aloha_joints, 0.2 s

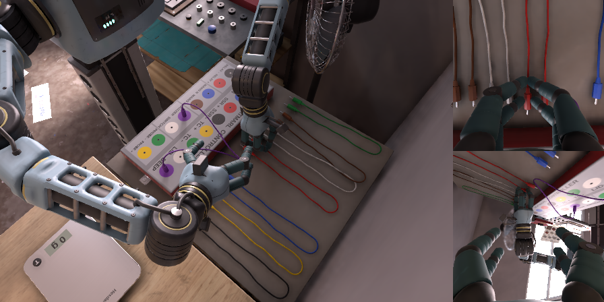R joints 95 36 -107 57 -19 86 -18, 540 -126 220, -29 81 -50, -90 -42 -16, 85, tips 19 -51 131, 19 50 131, -19 50 131, -19 -50 131. L joints 86 20 -106 87 -105 68 -21, 521 43 27, 21 -1 -98, -4 -100 0, 0, tips 19 5 131, 19 -8 132, -19 -13 131, -19 11 131. Torso joints 732. Base. Camera 745 -327 751, -34 35 -87, 77 64 -4
[1.502, 0.350, -1.842, 1.517, -1.828, 1.190, -0.362, 0.00, 0.019, 0.005, 0.131, 0.019, -0.008, 0.132, -0.019, -0.013, 0.131, -0.019, 0.011, 0.131, 1.664, 0.636, -1.860, 0.996, -0.331, 1.502, -0.322, 0.76, 0.019, -0.051, 0.131, 0.019, 0.050, 0.131, -0.019, 0.050, 0.131, -0.019, -0.050, 0.131, 0.732, 0.000, 0.000, 0.000]

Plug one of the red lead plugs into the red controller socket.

[1.564, 0.376, -1.807, 1.572, -1.817, 1.202, -0.441, 0.00, 0.019, 0.002, 0.129, 0.019, -0.002, 0.129, -0.019, -0.008, 0.130, -0.019, 0.006, 0.129, 1.664, 0.638, -1.860, 1.000, -0.331, 1.500, -0.322, 0.76, 0.019, -0.051, 0.131, 0.019, 0.051, 0.131, -0.019, 0.051, 0.131, -0.019, -0.051, 0.131, 0.732, 0.000, 0.000, 0.000]
